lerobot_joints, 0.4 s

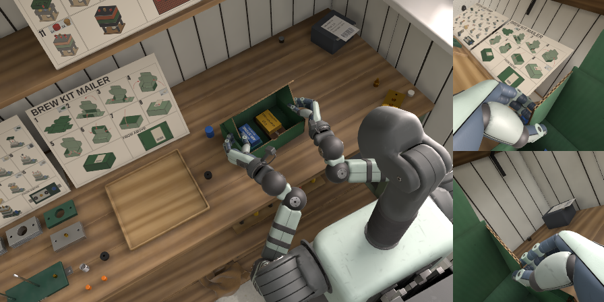R joints 32 24 115 115 -75 47 -99, 570 -104 967, 85 52 -13, 52 -85 1, 2, tips 13 31 105, 18 46 106, 3 45 106, -10 45 102. L joints 16 4 132 116 -73 34 -122, 553 100 963, 90 -40 -15, -41 -91 -2, 19, tips 12 -24 105, 18 -57 105, 3 -55 106, -11 -53 102. Torso joints 696. Base. Camera -107 309 2030, 50 -13 -85, -44 -89 -13
{"right_j1.pos": 31.9, "right_j2.pos": 23.7, "right_j3.pos": 114.9, "right_j4.pos": 114.6, "right_j5.pos": -74.6, "right_j6.pos": 47.4, "right_j7.pos": -98.7, "right_grip.pos": 3, "right_thumb_x.pos": 13.1, "right_thumb_y.pos": 31.0, "right_thumb_z.pos": 105.1, "right_index_x.pos": 17.7, "right_index_y.pos": 46.2, "right_index_z.pos": 105.8, "right_middle_x.pos": 3.1, "right_middle_y.pos": 45.3, "right_middle_z.pos": 105.8, "right_ring_x.pos": -10.1, "right_ring_y.pos": 45.0, "right_ring_z.pos": 101.6, "left_j1.pos": 16.4, "left_j2.pos": 4.4, "left_j3.pos": 132.5, "left_j4.pos": 115.8, "left_j5.pos": -72.8, "left_j6.pos": 33.6, "left_j7.pos": -122.2, "left_grip.pos": 24, "left_thumb_x.pos": 11.8, "left_thumb_y.pos": -24.2, "left_thumb_z.pos": 104.7, "left_index_x.pos": 17.6, "left_index_y.pos": -56.7, "left_index_z.pos": 105.4, "left_middle_x.pos": 2.9, "left_middle_y.pos": -54.9, "left_middle_z.pos": 105.7, "left_ring_x.pos": -10.7, "left_ring_y.pos": -53.2, "left_ring_z.pos": 101.6, "t1.pos": 696.4, "forward.pos": 0.0, "left.pos": 0.0, "turn_left.pos": 0.0}

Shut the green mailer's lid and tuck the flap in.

{"right_j1.pos": 31.9, "right_j2.pos": 23.7, "right_j3.pos": 114.9, "right_j4.pos": 114.5, "right_j5.pos": -74.3, "right_j6.pos": 47.5, "right_j7.pos": -98.5, "right_grip.pos": 0, "right_thumb_x.pos": 14.3, "right_thumb_y.pos": 37.9, "right_thumb_z.pos": 103.2, "right_index_x.pos": 17.2, "right_index_y.pos": 40.4, "right_index_z.pos": 103.8, "right_middle_x.pos": 3.4, "right_middle_y.pos": 41.6, "right_middle_z.pos": 104.3, "right_ring_x.pos": -10.0, "right_ring_y.pos": 45.1, "right_ring_z.pos": 101.6, "left_j1.pos": 15.0, "left_j2.pos": 4.4, "left_j3.pos": 131.5, "left_j4.pos": 118.3, "left_j5.pos": -74.7, "left_j6.pos": 32.6, "left_j7.pos": -124.5, "left_grip.pos": 23, "left_thumb_x.pos": 12.8, "left_thumb_y.pos": -24.0, "left_thumb_z.pos": 104.7, "left_index_x.pos": 17.6, "left_index_y.pos": -55.0, "left_index_z.pos": 105.8, "left_middle_x.pos": 3.0, "left_middle_y.pos": -54.9, "left_middle_z.pos": 105.7, "left_ring_x.pos": -10.7, "left_ring_y.pos": -54.3, "left_ring_z.pos": 101.6, "t1.pos": 696.3, "forward.pos": 0.0, "left.pos": 0.0, "turn_left.pos": 0.0}
